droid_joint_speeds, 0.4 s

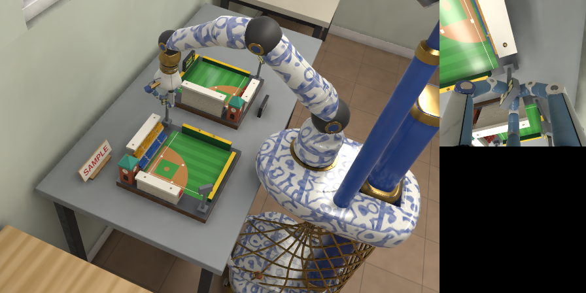R joints -21 42 -29 88 22 53 33, 591 10 964, 5 -2 -100, 68 -73 5, 10, tips 0 -17 132, 8 7 131, -8 7 131. Torso joints 579. Base. Camera 129 961 1934, 17 -65 -74, -92 -37 12

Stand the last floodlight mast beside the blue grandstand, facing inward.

[0.01, 0.04, 0.02, 0.00, 0.02, -0.04, -0.01, 1.00, 0.000, 0.000, 0.000, 0.000, 0.000, 0.000, 0.000, 0.000, 0.000, 0.000, 0.000, 0.000, 0.000]
